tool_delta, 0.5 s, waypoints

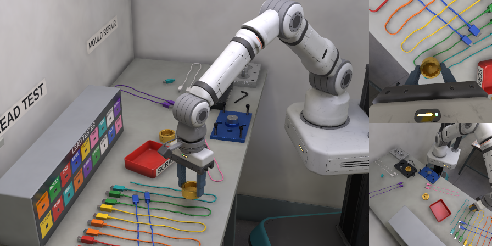R 11 816 1122, 0 100 0, -74 0 67, 51. Camera 881, 0 49 87, 100 1 0

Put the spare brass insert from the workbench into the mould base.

R340609477500499484489
